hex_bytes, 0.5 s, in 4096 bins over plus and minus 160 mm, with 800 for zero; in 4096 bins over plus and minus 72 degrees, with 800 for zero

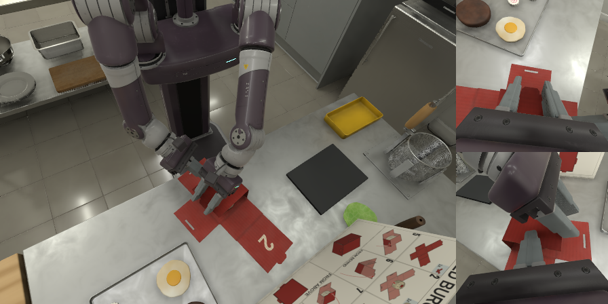R -22 632 301, 74 58 -35, -43 0 -90, 0. L -26 634 225, -44 79 -42, -70 -1 72, 39. Base. Camera 714, 5 85 52, 100 -6 0

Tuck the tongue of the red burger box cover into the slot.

8058077F9800800800FFF7B17706E28048707F894F800800800
